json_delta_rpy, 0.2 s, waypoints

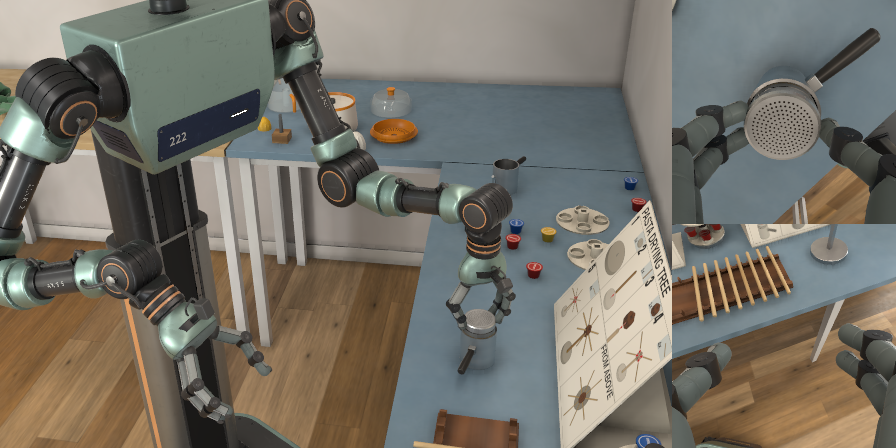R 460 -261 235, 75 15 -64, 20 -98 0, 83, tips 0 -51 145, 12 50 147, -12 50 147. L 540 241 101, 0 0 -100, -46 -89 0, 52, tips 0 34 145, 12 -34 147, -12 -34 147. Base. Camera 1151 -768 999, -60 62 -51, 74 67 -4

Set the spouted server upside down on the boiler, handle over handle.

{"right": {"position": {"x": -0.2, "y": 0.0, "z": 0.2}, "grip": 0.67, "thumb": {"thumb_x": 0.0, "thumb_y": -0.1, "thumb_z": -0.1}, "index": {"index_x": 0.0, "index_y": 0.4, "index_z": 0.0}, "middle": {"middle_x": 0.0, "middle_y": 0.4, "middle_z": 0.0}}, "left": {"position": {"x": -1.1, "y": 0.0, "z": -4.4}, "rotation": {"roll": 0.0, "pitch": 0.0, "yaw": -20.6}, "grip": 0.29, "thumb": {"thumb_x": 0.0, "thumb_y": -27.5, "thumb_z": -8.5}, "index": {"index_x": 0.0, "index_y": 21.9, "index_z": -5.8}, "middle": {"middle_x": 0.0, "middle_y": 21.4, "middle_z": -5.5}}, "base": {"forward": 0.0, "left": -0.2, "turn_left": 0.0}}
